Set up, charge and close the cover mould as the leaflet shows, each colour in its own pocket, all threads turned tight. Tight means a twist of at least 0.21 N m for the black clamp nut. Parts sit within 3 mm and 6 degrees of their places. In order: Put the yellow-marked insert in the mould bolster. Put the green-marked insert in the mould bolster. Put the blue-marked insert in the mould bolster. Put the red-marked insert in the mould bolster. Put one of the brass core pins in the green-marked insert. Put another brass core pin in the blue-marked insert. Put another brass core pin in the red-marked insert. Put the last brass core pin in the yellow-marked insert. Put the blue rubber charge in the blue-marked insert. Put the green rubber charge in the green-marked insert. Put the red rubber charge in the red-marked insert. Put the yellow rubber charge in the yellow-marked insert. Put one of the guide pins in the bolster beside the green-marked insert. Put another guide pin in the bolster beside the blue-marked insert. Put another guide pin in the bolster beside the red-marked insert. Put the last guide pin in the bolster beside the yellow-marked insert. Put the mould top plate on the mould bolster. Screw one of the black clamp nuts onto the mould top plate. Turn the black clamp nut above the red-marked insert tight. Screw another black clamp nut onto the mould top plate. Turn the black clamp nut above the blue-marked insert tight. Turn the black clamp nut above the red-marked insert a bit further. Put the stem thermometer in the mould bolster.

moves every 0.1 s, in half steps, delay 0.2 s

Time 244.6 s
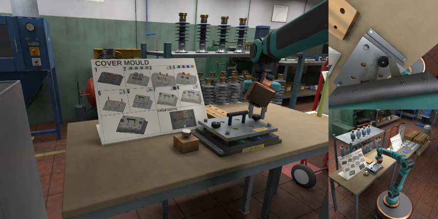C517 R585557422500600500595500469029

R500502498500632500500
R500502498500634500500
R500502498500634500500
R500502498500634500500
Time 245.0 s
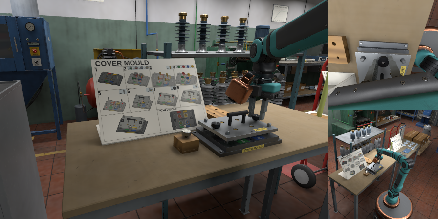C517 R585557422500600500547500412029

R500502498500636500500
R500502498502636500500
R500502498502634500500
R500502498500634500500
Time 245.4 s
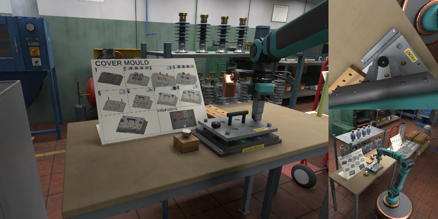C517 R585557422500600500467500406029

R500502500500634500500
R500502500500634500500
R500502500500634500500
R500502500500636500500
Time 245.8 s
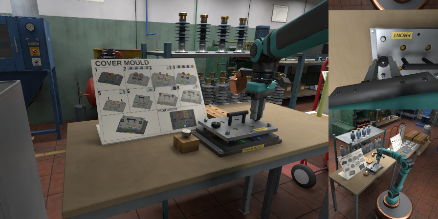C517 R585557422500600500409500459029

R500502500500636500500
R500502500500634500500
R500500500500634498500
R500500498500634500500
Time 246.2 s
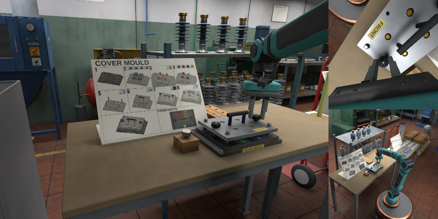C517 R585557422499600500408500539029

R500502498500634500500
R500502498500634500500
R500502498500636500500
R500502498500636500500
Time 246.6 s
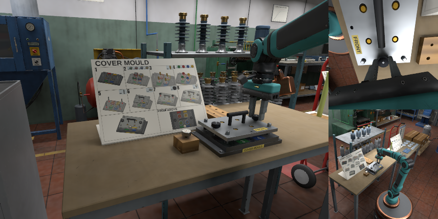C517 R585557422500600500465500594029

R500502498498634500500
R500502498498634500500
R500502498500634500500
R500502498500636500500
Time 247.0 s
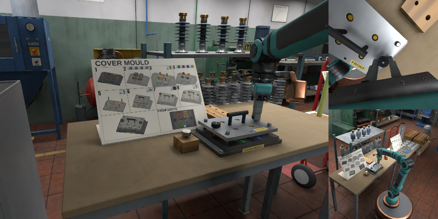C517 R585557422500600500545500589029

R500500498500628502500
R500500498500590502500
hold
hold
